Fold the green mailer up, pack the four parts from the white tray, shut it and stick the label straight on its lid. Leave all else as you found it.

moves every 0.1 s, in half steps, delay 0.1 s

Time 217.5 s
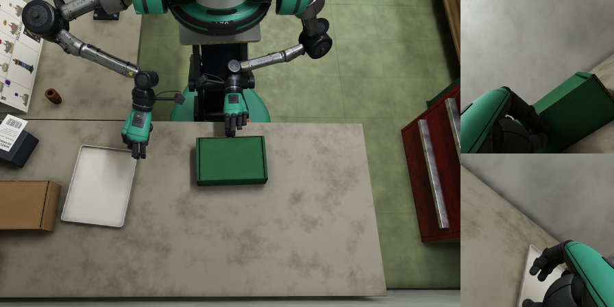C571 R438747340486596475483473405033t515523625i524571625m506571626r490540566l479539560e375694416 L508762358504571430497571571000t515459624i523451625m506452624r490460565l479461559e585748446

R433510503493504505500 L504496462t500498499i500501499m500499500r500500497l501499497
R433508507493504505500 L503490474i499501500r500500497
R430506513494504503500 L505480492502502500500i500501500m500499501r500500497l500500498
R430506515494504503500 L507468511502504500500r500499498l500499498
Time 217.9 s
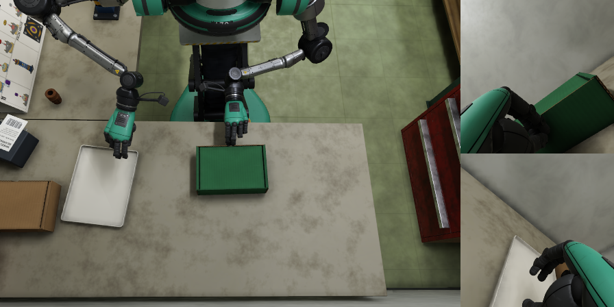C571 R424749341481594471481468407033t515523625i524571625m506571626r490540566l479539560e372686426 L509761351504571430497570571000t515459624i524450625m506451624r490460561l479460555e584748441

R432506517491504505500 L514460516508510499500i499502499l500500499
R433504521491504505500 L525454507518516500500m500501499r500499500
R435502523494504503500e501458546 L531450495524522499500l500500501
R435500525494504503500e503462549 L531450489524526499500
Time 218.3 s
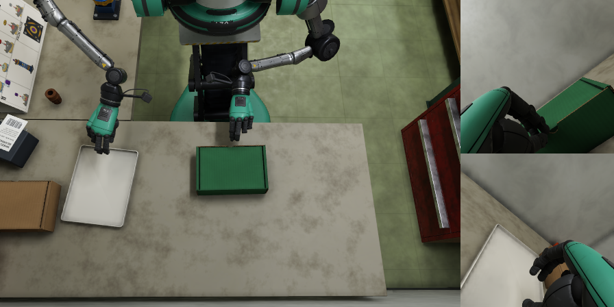C571 R409750345478592467480462410033t515523625i524571625m506571626r490540566l479539560e370676436 L513752353498577436503564577000t515459624i524450625m506451625r490459560l479460554e590745441

R437498527493504505500 L530458483525528497500m500501500
R438496530493504505500 L529470475525528497500
R442496532494504503500 L529482471523530494500
R444494532494504503500 L533486473521530494500
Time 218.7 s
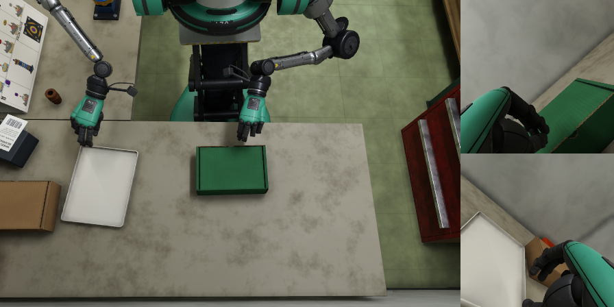C571 R396749351474589463479457412033t515523625i524571625m506571626r490540566l479539560e372668445 L519745349489587452521549584000t515459624i523450625m506451625r490459560l478460555e602734434

R437488539491506505500 L533490473519530492500
R424480554487508507500 L532494469519530492500
R421474562485508508500 L532494465521532492500
R427470562487508509500 L532496465521532494500
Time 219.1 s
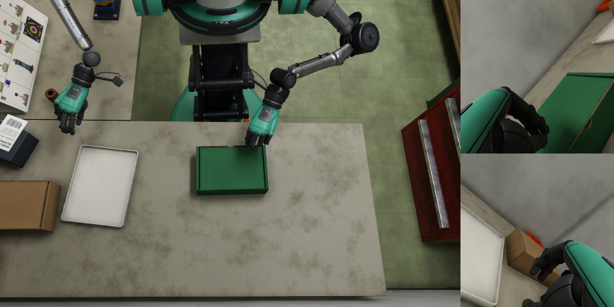C571 R381746361469585458476450417033t515523625i524571625m506571626r490540566l479539560e375659455 L525743343487594467543535583000t515459624i523450625m506451625r490459560l478460555e612721428

R432470555487508509500 L528496465517532494500
R432474549485508508500 L524498464513532495500
R421482540485508508500 L520498466508534497500
R408490530487508509500 L516498464504536498500
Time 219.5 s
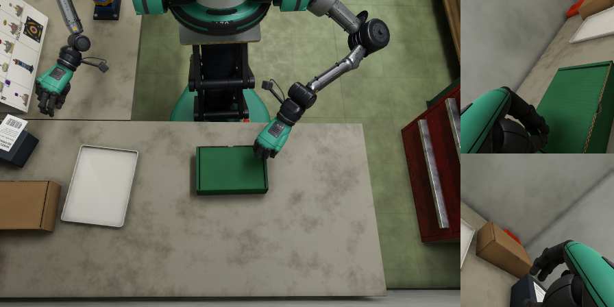C571 R366740372461578451475440424033t515523625i524571625m506571626r490540566l479539560e382652467 L531743336485597481563524574000t515459624i523450625m506451625r490459560l478460555e615712421

R401498523487508509500 L512500463502538498500
R403500522487508509500 L512500463502538496500
R420500517489506507500 L512500463500536496500
R442500514491504505500 L514498463500536498500
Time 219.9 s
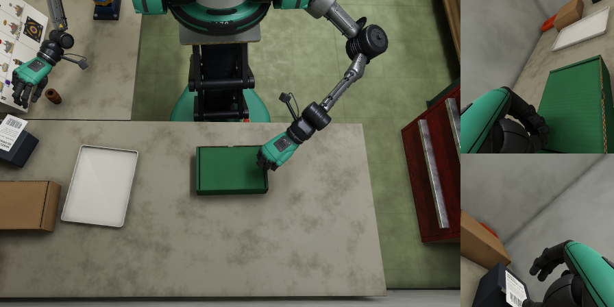C571 R344739377453570446476431432033t515523625i524571625m506571626r490540566l479539560e382656470 L534743328483598488583521552000t515459624i523450625m506451625r490459560l478460555e611711412

R467500508 L514500463502538498500
R488498503498502502500 L514500463502538498500
L512500467500532498500
L511500475500526498500
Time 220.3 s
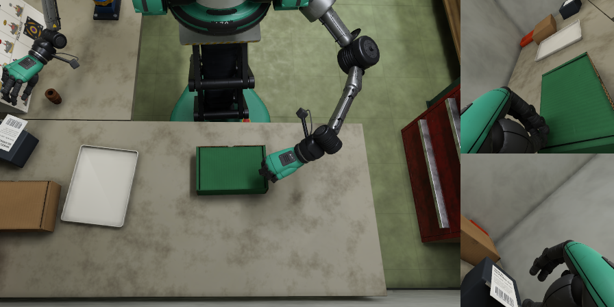C571 R340739378452568445476429434033t515523625i524571625m506571626r490540566l479539560e381657470 L537743321481598494593520531000t515459624i523450625m506451625r490459560l478460555e605712405

L506498485500516498500
L503498494
L502500498498502500500
hold
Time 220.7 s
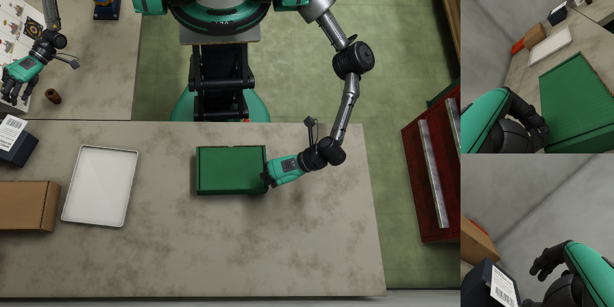C571 R340739378452568445476429434033t515523625i524571625m506571626r490540566l479539560e381657470 L538743318482598496596519522000t515459624i523450625m506451625r490459560l478460555e600711399

L500500500
R500500500
R496510498
R489528493498500500500
R480548484496500500500
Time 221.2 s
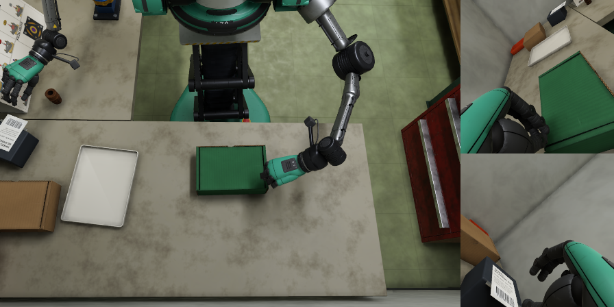C571 R339740378452568445476429434033t515523625i524571625m506571626r490540566l479539560e381657470 L538743318481598495596519521000t515459624i523450625m506451625r490459560l478460555e600711399

R473564475496500502500
R473560469496500502500
R480542466
R485522468
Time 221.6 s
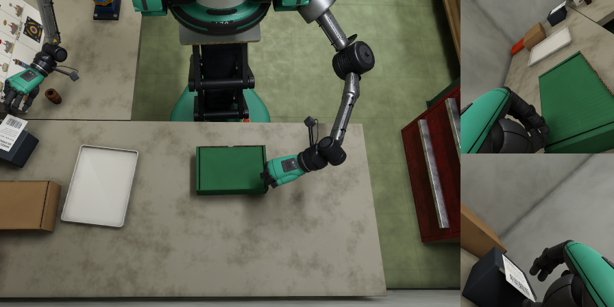C571 R334751373452566443476427436033t515523625i524571625m506571626r490540566l479539560e375667461 L538743318481598495596519522000t515459624i523450625m506451625r490459560l478460555e600711399

R491510475
R496502483
R497500494
hold
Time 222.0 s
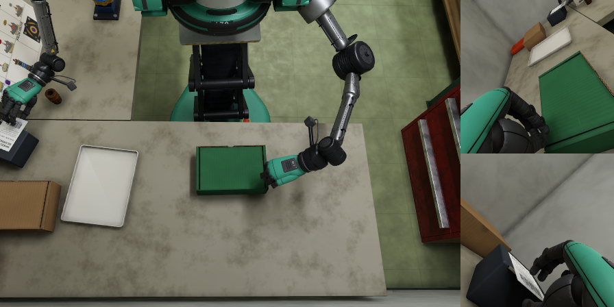C571 R332755368451566442476427436033t515523625i524571625m506571626r490540566l479539560e373671456 L538743318481598495596519522000t515459624i523450625m506451625r490459560l478460555e600711399

hold
hold
Rt500506500i500495500m500494500
hold
Ri500495500m500494500
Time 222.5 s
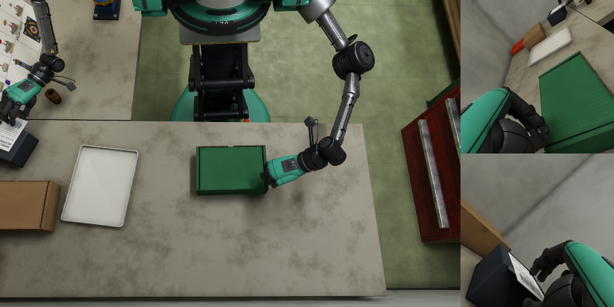C571 R332755368451566443476427436028t515526625i524569625m506568626r490540566l479539560e373671455 L538743318481598495596519522000t515459624i523450625m506451625r490459560l478460555e600711399

Rt500505500i500495500m500494500
Rt500505500i500495500m500494500
Ri500495500m500494500
Rt500505500i500495500m500494500
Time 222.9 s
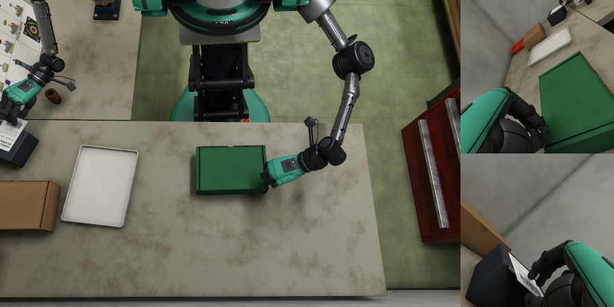C571 R332755368451566443476427436015t515532625i524562625m506561626r490540566l479539560e373671455 L538743318481598495596519522000t515459624i523450625m506451625r490459560l478460555e600711399

Rt500505500i500495500m500494500
Rt500505500i500495500m500494500
Rt500505500i500495500m500494500
Rt500506500i500494500m500499499
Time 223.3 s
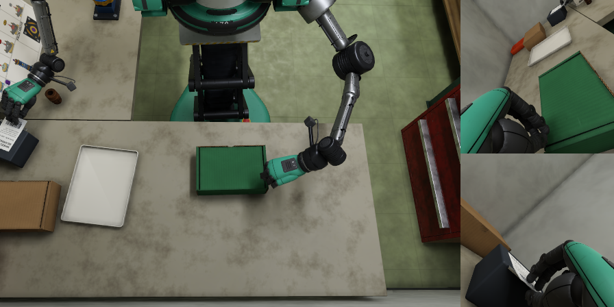C571 R332755368451566443476427436005t515536625i524557626m506555627r490540566l479539560e373671456 L538743318481598495596519522000t515459624i523450625m506451625r490459560l478460555e600711399

Rt500507498i499497499m500496498
R500502498t501510496i498496498m500494496r500500498l500500498
Rt501509496
R502500500r500500497l500500497
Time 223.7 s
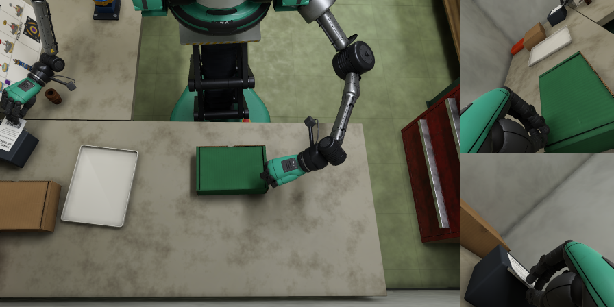C571 R332754368451565442476426436002t515538625i524556626m506554626r490540565l478539559e373671456 L538743318481598495596519522000t515459624i523450625m506451625r490459560l478460555e600711399

R502496504t501508497
R503488506t501508497i499496498m499494497r500501498l501501498
R507476513500500500500t501509497i499495498m499493497r500501498l501501498
R508460515498500502500t501509497i499495498m499493497r500501498
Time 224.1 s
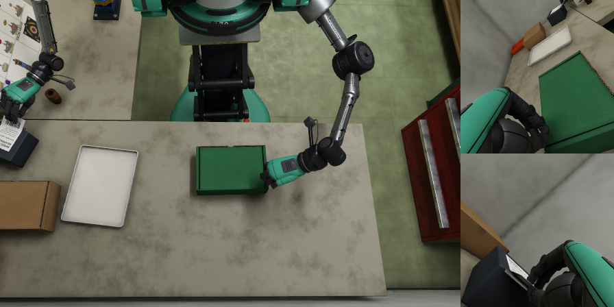C571 R332753368451566442476427436000t515541623i523555625m506553625r490541562l479540556e373670457 L538743318482598496596519522000t515459624i523450625m506451625r490459560l478460555e600711399

R505446513494500503500t501509497i499495498r500501498l500500498
R501438508492498503500t501510496r500501497l500500498
R501436506490498503500t501511496i499494498m500494497l500500498
R501442506492500503500t501512496r500501497l500501498
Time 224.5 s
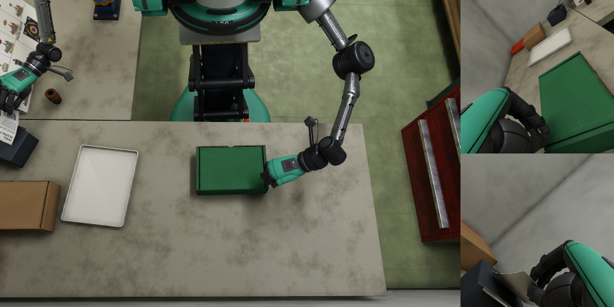C571 R333741371450562439478423440000t515542623i523554625m506552625r490542559l479540554e376665463 L538743318481598495596519522000t515459624i523450625m506451625r490459560l478460555e600711399

R502454504494500501500l500501498
R502472504496500502500
hold
R500498500
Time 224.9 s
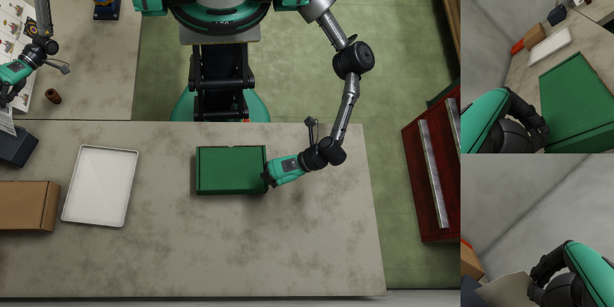C571 R333733371449559437479421443000t516542623i523554625m507552625r490543557l478541552e379661468 L538743318481598495596519522000t515459624i523450625m506451625r490459560l478460555e600711399

Rt500512495m499493496r499501499l500500499
hold
R508498499
R523498496500498500500
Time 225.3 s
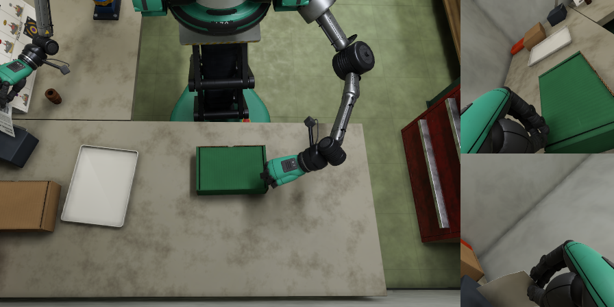C571 R334733371449559437479421443000t516542623i523554625m507552625r490543556l478541551e379661468 L538743318481598495596519522000t515459624i523450625m506451625r490459560l478460555e600711399

R547500491500496500500
R574500484498496500500
R593500480498494500500
R603500477498492500500
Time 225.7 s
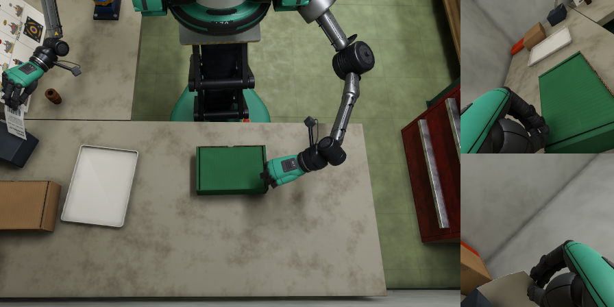C571 R345733368451558435481420443000t516542623i523554625m507552625r490543556l478541551e379661468 L538743318481598495596519522000t515459624i523450625m506451625r490459560l478460555e600711399

R605500477498492500500
R605500477498494500500
R605502475498494500500t500514494i499493497m499492496
R604504473498492500500t500511496i499494498m499493497
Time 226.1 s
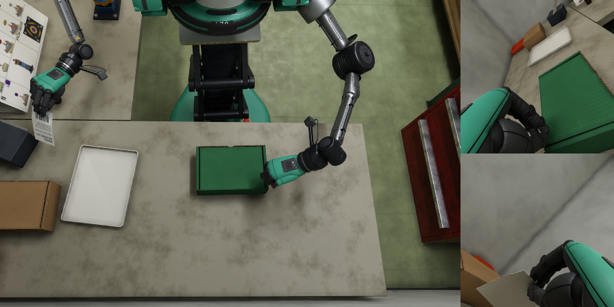C571 R368732363454557432483419443000t516542623i523554625m507552625r490543556l478541551e378662466 L538743318481598495596519522000t515459624i523450625m506451625r490459560l478460555e600711399

R598510468498492500500
R593520462498492500500
R593526458498492500500
R597526458500494500500
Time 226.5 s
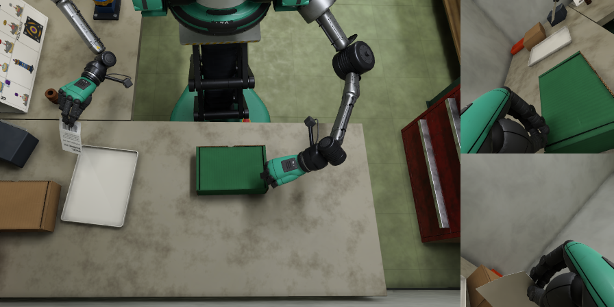C571 R388735356458556429487419444000t515542623i523553625m506551625r490543556l478541551e373670455 L538743318481598495596519522000t515459624i523450625m506451625r490459560l478460555e600711399

R592518464500494500500
R577510474
R564506481498496500500
R558504484498496500500t499512495
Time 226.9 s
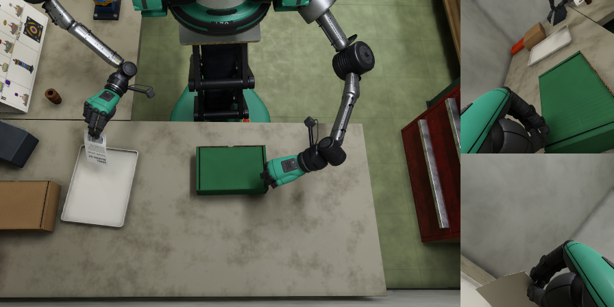C571 R406739349460556427489418443000t515542623i523553625m506551625r490543556l478541551e370682438 L538743318481598496596519522000t515459624i523450625m506451625r490459560l478460555e600711399

R558502486500496500500
R560500488500496500500
R562498489498496500500
R560498488498496500500
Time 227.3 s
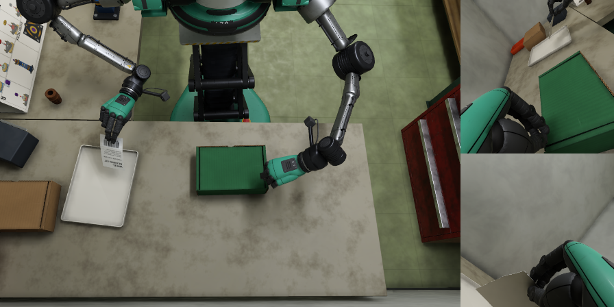C571 R419739346462555426490418444000t515542623i523553625m506551625r490543556l478541551e372689427 L538743318481598495596519522000t515459624i523450625m506451625r490459560l478460555e600711399

R559496490500496500500
R559492494500496500500e522524448
R559490496500496500500
R557490494498496500500
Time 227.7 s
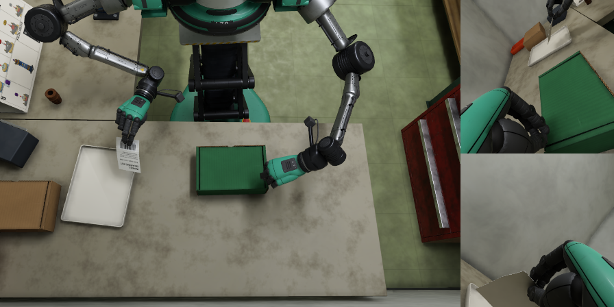C571 R432738344464555424492417444000t515542623i523553625m506551625r490543556l478541551e376695416 L538743318481598495596519522000t515459624i523450625m506451625r490459560l478460555e600711399

R569486497498496500500
R585478499498494500500
R599474499500494500500
R601480495500494500500e565556443
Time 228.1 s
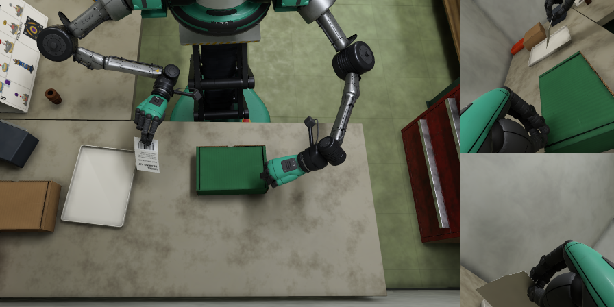C571 R447735343467554423494417445000t515542623i523553625m506551625r490543556l478541551e383702404 L538743318482598495596519522000t515459624i523450625m506451625r490459560l478460555e600711399

R602488487498492502500e569570459
R603494481498492500500e575580474
R605498479498492500500t500514494i499494497m499493495e582582483
R605500479498492500500t500516493i499492496m499491495e585580493
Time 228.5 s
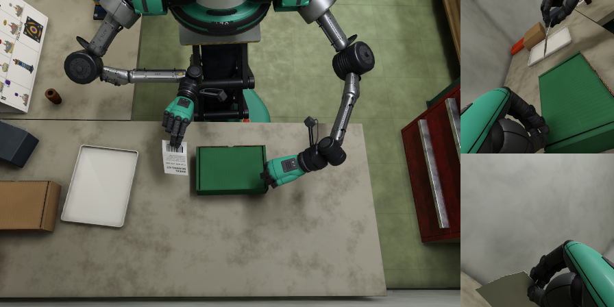C571 R470732339470553421497417445000t515542623i523553625m506551625r490543556l478541551e397716394 L538743318481598496596519522000t515459624i523450625m506451625r490459560l478460555e600711399

R607500477498492500500t500518492e590576502 Le504492500
R605498477498492500500e593570510
R603500477496492500500m499490495e594554508
R601504479496492500500
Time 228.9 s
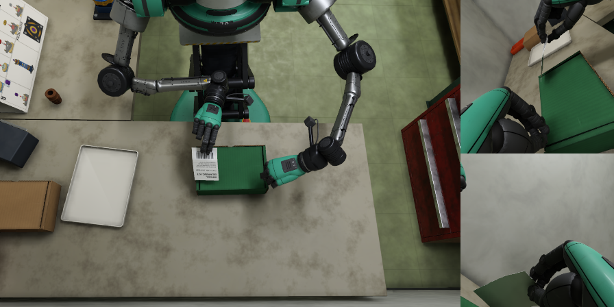C571 R492732334474553419500416446000t515542623i524553624m506552625r490543556l478541551e417732393 L538743318481598496596519521000t515459624i523450625m506451625r490459560l478460555e601710399

R588510485498492500500
R565520495
R537532508498496500500
R514542520t500514494i498494498m499491495
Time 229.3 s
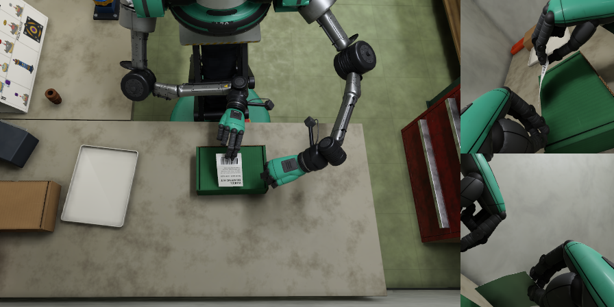C571 R509735332477552418502415447000t515542623i524553624m507552625r490543556l478541551e433737392 L538743318481598496596519522000t515459624i523450625m506451625r490459560l478460555e601710399

R501546526t499511496i499495499m499493496
R497546526e495508513
R498536522i499495498
R500526516
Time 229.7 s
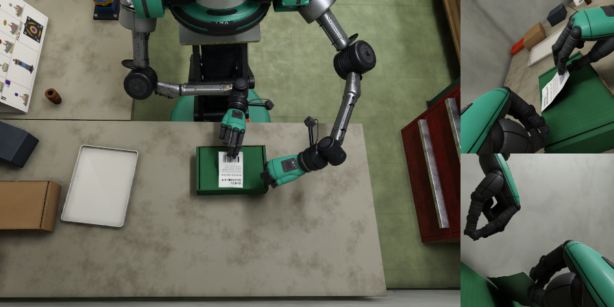C571 R509744337477551417502415447000t515542623i524553625m507551625r490543556l478541551e434739396 L538743318481598495596519522000t515459624i523450625m506451625r490459560l478460555e601710399

R501516510
hold
hold
hold
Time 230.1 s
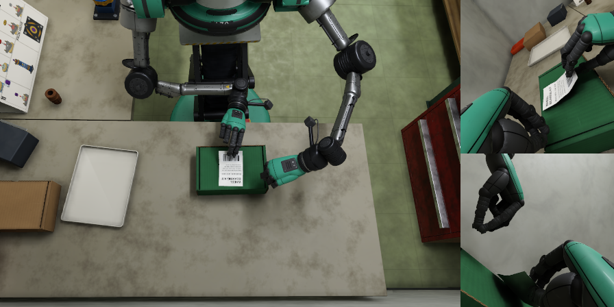C571 R509747338477551417502415447000t515542623i523553625m506551625r490543556l478541551e434740397 L538743318481598496596519522000t515459624i523450625m506451625r490459560l478460555e601710399

R500498502499496508500
R502500502498494514500
R504500504498494516500
R504500504500494514500
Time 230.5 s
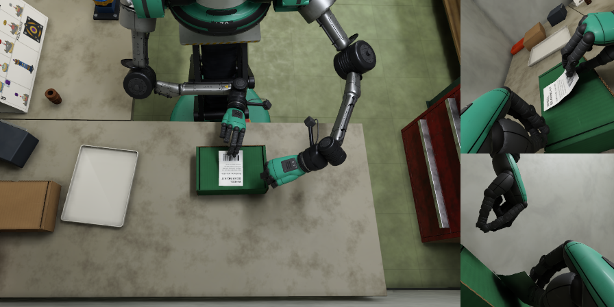C571 R510747339476549416509415448000t515542623i523553625m506551625r490543556l478541551e433740397 L538743318481598495596519522000t515459624i523450625m506451625r490459560l478460555e601710399

R502500504501496508500
hold
R500500500
hold
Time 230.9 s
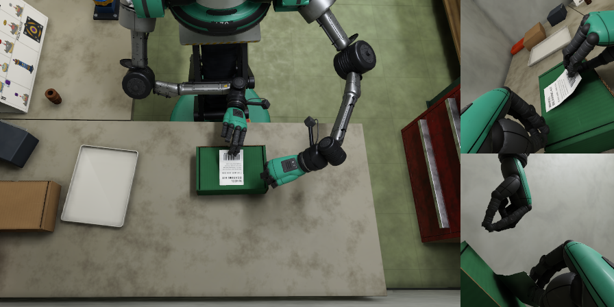C571 R510747339476548416514416448000t515542623i523553625m506551625r490543556l478541551e432739396 L538743318481598495596519522000t515459624i523450625m506451625r490459560l478460555e601710399

L498500502
L484504500
L468508501
L446512498
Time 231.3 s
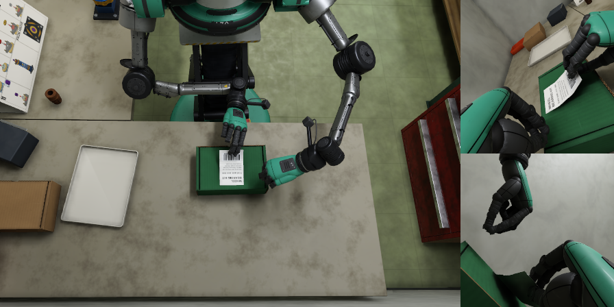C571 R510747339476548416514416448000t515542623i523553625m506551625r490543556l478541551e432739396 L536743318481598495596519522000t515459624i523450625m506451625r490459560l478460555e600710399

L432516499
L424518498
L426518498
L430518498
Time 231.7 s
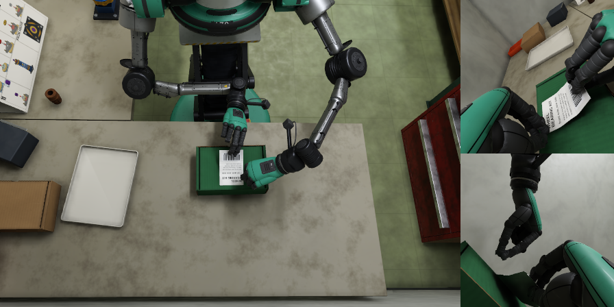C571 R510747339476548416514416448000t515542623i523553625m506551625r490543556l478541551e432739396 L521747318482598496596519521000t515459624i523450625m506451625r490459560l478460555e594713396

L438518499500500500500
L456522499
L478524500
L492522501
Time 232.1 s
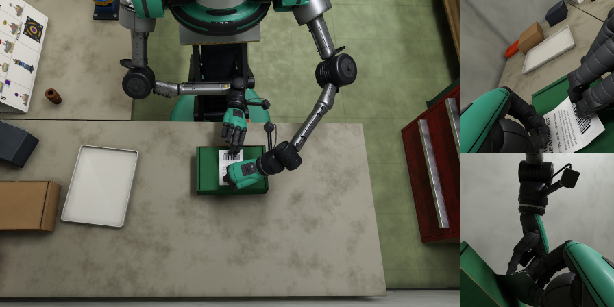C571 R510747339476548416514416448000t515542623i523553625m506551625r490543556l478541551e432739396 L510751318482598496596519521000t515459624i523450625m506451625r490459560l478460555e587715392

L500516502
L500514502t500492497i499504498m499503498
Rt500513495i499494498 Lt502480492i497511496m499509495
Rt500515494m499492496 Lt504469484i495516492m498515491r500499498l500500499
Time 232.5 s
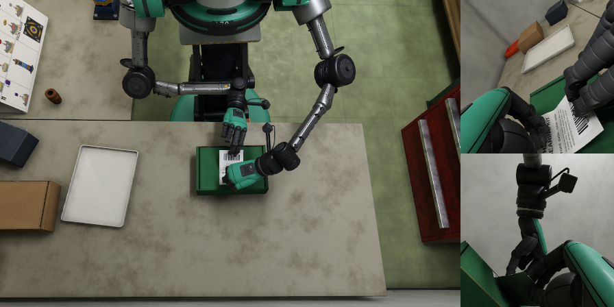C571 R510748339476548416514416448000t515542623i523553625m506551625r490543556l478541551e432739396 L510753318481598495596519522000t515458623i524450625m506451625r490459560l478460555e587716392

Rt500513495m499493496 Lt504470484i495516492l500499498
Rt499512496i499495498 L500508502t504472484i495515492m498513492r500499497
R500500500 L500500502m498513492l500499498
R500504500 L500490504t504473485r500499497l500499498
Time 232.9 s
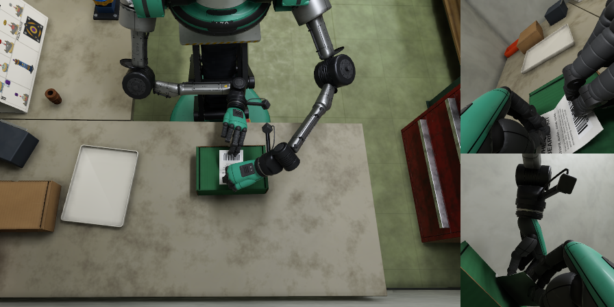C571 R510747339476548416514416448000t515542624i523553625m506552625r490543556l478541551e432739396 L510753318482598495596519521000t516454622i524451625m506453624r490458558l478459553e586716392

R500506500 L500482518i495516492
R500504502 L501480532e529492513
R500502502 L499490544t504473485
L499500546r499500500
